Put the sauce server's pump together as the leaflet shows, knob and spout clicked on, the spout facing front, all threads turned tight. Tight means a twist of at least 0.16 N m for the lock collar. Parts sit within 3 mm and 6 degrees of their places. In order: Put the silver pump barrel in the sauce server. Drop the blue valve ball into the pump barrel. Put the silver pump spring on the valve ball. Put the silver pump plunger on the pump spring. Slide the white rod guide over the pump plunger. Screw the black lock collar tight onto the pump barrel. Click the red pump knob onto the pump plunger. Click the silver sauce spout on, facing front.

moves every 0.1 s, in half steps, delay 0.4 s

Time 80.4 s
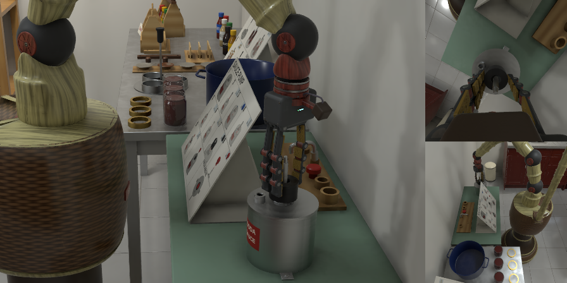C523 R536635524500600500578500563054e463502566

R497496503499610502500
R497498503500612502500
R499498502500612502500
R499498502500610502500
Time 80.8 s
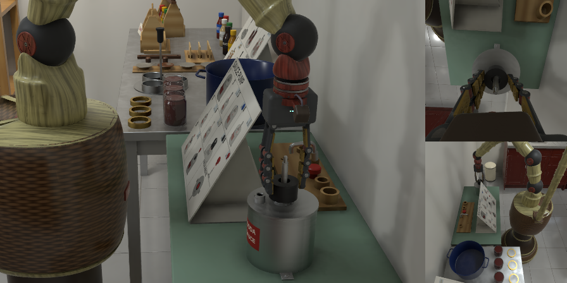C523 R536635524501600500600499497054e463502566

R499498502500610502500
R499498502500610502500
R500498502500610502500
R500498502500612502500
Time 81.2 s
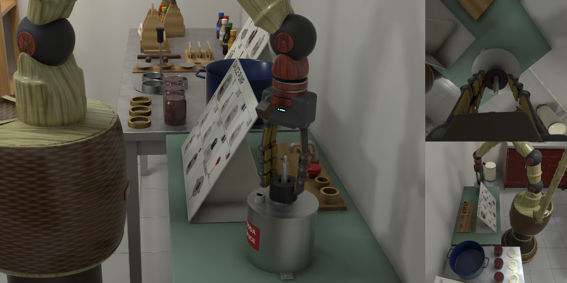C523 R536635524501600500568499426054e463502566

R500498502500612500500
R500498502500610498500
R500498500498610499500
R500498500498612500500
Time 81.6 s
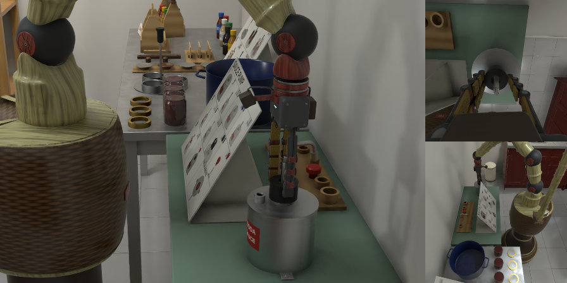C523 R536635524499600500494500400054e464502566

R500498500498612500500
R500498500496610501500
R500498500496610501500
R500496500498610500500
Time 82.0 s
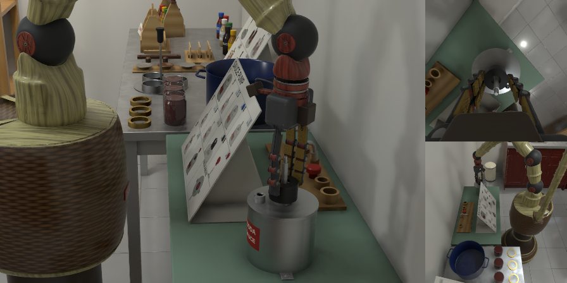C523 R536635524500600501424500435054e464503566

R498496500498610500500
R498496499499612502500
R498496499499612502500
R498496499499610502500
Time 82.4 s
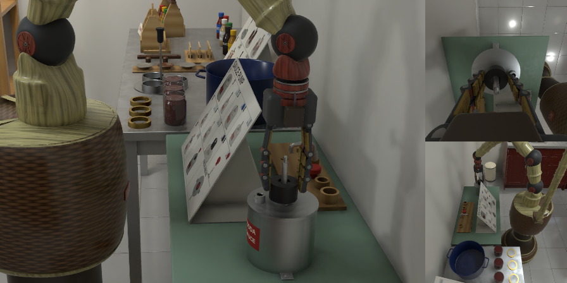C523 R536635524500600500400500509054e463502566

R498496499499610502500
R498496500499610502500
R496496501500612502500
R496496501500606500510
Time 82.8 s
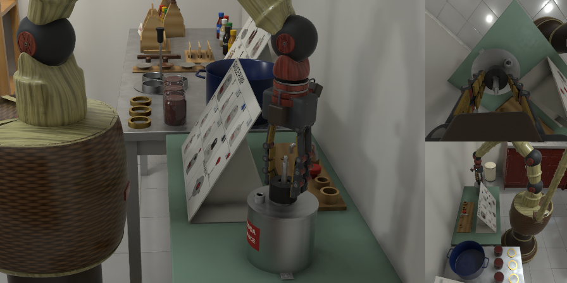C523 R536635524500600500437500578054e463502566

R496496501498574500508
R496496501500538502500
R496496501500514502500
hold
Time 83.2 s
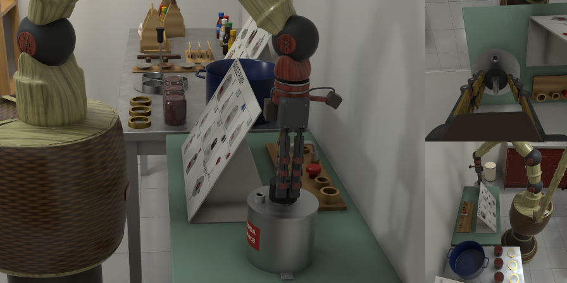C523 R536636524500600500511500599054e463502566

hold
hold
hold
hold
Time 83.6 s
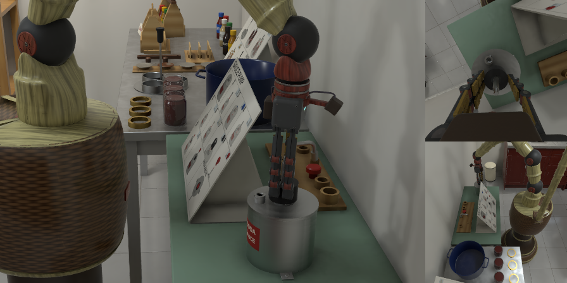C523 R536635524499600500528500596062e464503566

hold
hold
R499496502500456498500
R499496502500412498500
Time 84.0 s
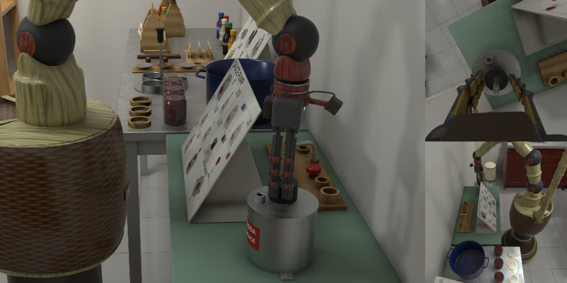C523 R536636524499600500528500596063e464503566

R497496503500392500500
R497496503502390500500
R498496500502390500500
R498496500501390498500
R499498502501390498500
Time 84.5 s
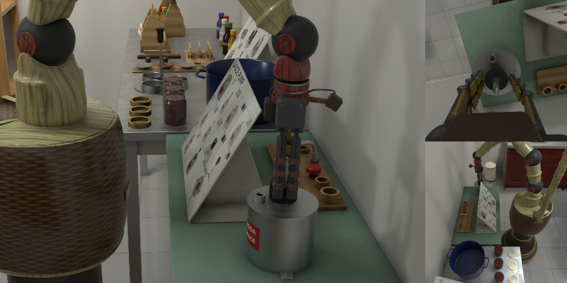C523 R536635524500600500488500599062e464503566

R497498503500390500500
R498496500500390500500
R499496502502390500500
R499496502502390500500
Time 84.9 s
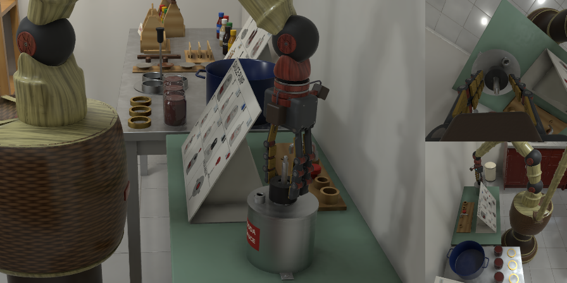C523 R536635524500600500421500561062e463503566

R499496502500390498500
R498496500500390498500
R496496501502390500500
R497496503502390500500
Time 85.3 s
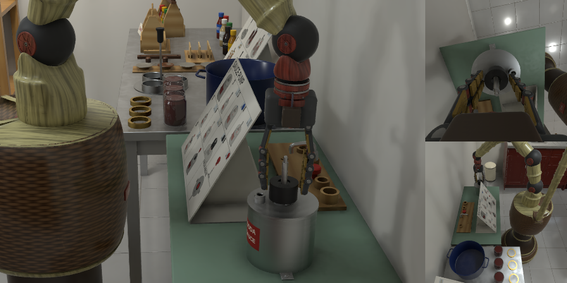C523 R536636524499600500401499486062e464503566

R499496502501390498500
R499498502500390498500
R498496500500388500500
R499496502500388500500
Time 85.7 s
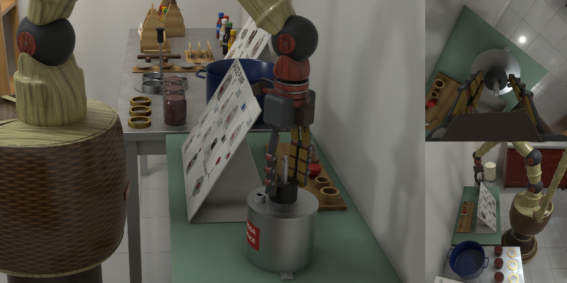C523 R536635524499600500441500419062e463503566

R499496502501390498500
R497498503501390498500
R498496500500390498500
R499496502500390500500
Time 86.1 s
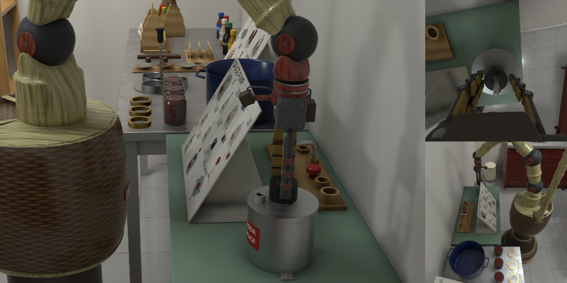C523 R536635524499600500517500402062e464503566

R499496502500390500500
R499496502502390500500
R499496502501390498500
R499496502501390498500
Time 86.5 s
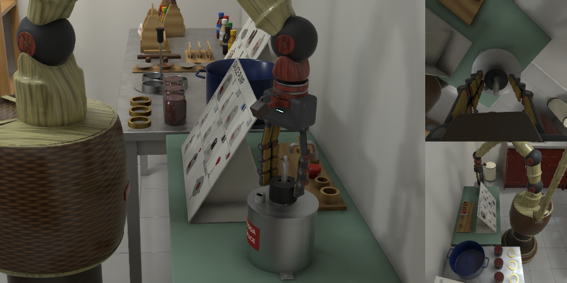C523 R536636524500600500583500444062e463503566

R497496503500396498488
R496496501500426500500
R497496503500462500500
R499496502500486500500
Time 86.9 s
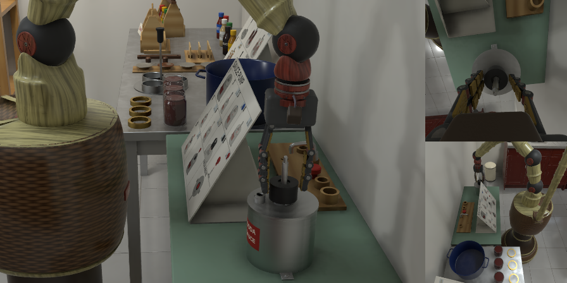C523 R536636524500600500598500520062e463503566

hold
hold
hold
hold
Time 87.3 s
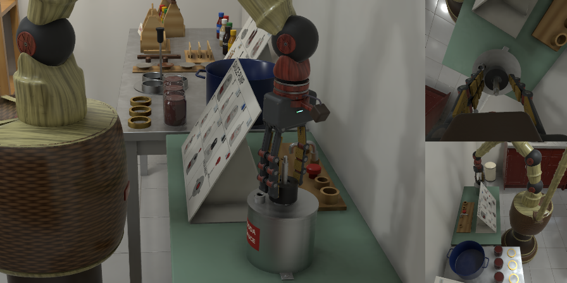C523 R536635524500600500579500561056e463503566

R498498500500544500500
R498498500500590500500
R498498500498610500500
R498498500498610500500
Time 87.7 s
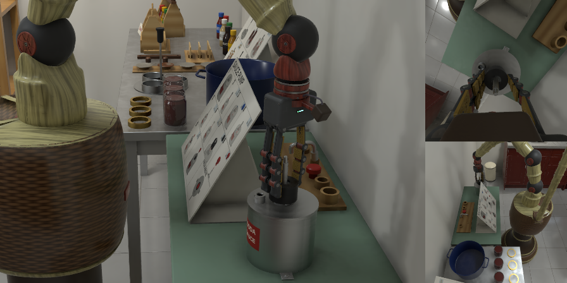C523 R536635524500600500579500562054e463503566

R498498500499610502500
R498498500499610502500
R498498500499610502500
R498498500499610502500
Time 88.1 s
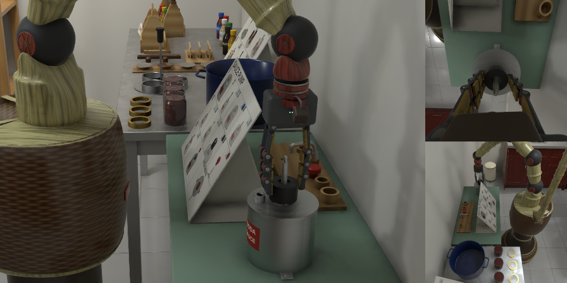C523 R536636524500600500600500496054e463503566

R498498500499610502500
R498498500500610502500
R498498500500610500500
R498498500498610500500
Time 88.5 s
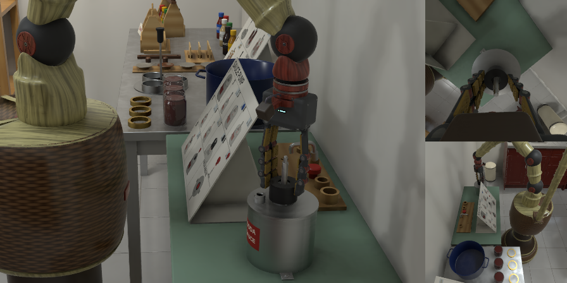C523 R536636524500600500567500425054e463503566

R498498500499610502500
R498498500499610502500
R498498500498610500500
R498498500498610500500
